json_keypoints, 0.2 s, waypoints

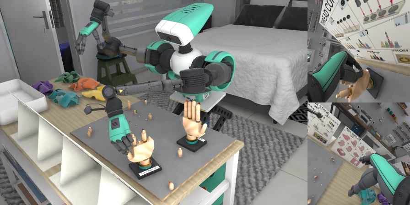R 461 -303 1191, 0 -1 -100, 100 0 0, 96, tips 15 -12 123, 21 106 124, 4 106 125, -13 107 122, -28 104 102. L 671 202 930, -31 15 -94, -69 -71 12, 0, tips 16 -38 124, 16 -55 126, 6 -45 63, -10 -43 56, -22 -42 51. Base. Camera 1126 875 1512, -60 -67 -44, -72 69 -6
{"right": {"points": [460.9, -302.0, 1311.5, 402.9, -302.7, 1191.5, 518.9, -302.9, 1191.5], "thumb": [14.9, -12.0, 123.1], "index": [21.1, 105.6, 124.2], "middle": [3.9, 106.3, 125.3], "ring": [-12.6, 106.7, 121.6], "little": [-28.2, 104.4, 102.2]}, "left": {"points": [708.6, 184.5, 1042.3, 664.1, 195.0, 930.9, 677.9, 209.3, 928.5], "thumb": [15.6, -38.0, 123.8], "index": [16.2, -54.8, 125.8], "middle": [6.4, -44.7, 62.6], "ring": [-10.1, -43.5, 55.8], "little": [-21.6, -41.6, 51.2]}, "base": [0.0, 0.0, 0.000]}

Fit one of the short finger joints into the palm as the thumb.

{"right": {"points": [461.3, -300.9, 1312.4, 403.4, -301.7, 1192.3, 519.4, -301.8, 1192.4]}, "left": {"points": [710.0, 185.6, 1042.8, 664.3, 195.9, 931.9, 678.1, 210.2, 929.3], "thumb": [17.0, -53.6, 117.9], "index": [19.4, -36.4, 118.5], "middle": [6.4, -44.8, 62.5], "ring": [-10.3, -42.7, 55.8], "little": [-21.1, -41.6, 51.5]}, "base": [-0.1, 0.0, 0.000]}
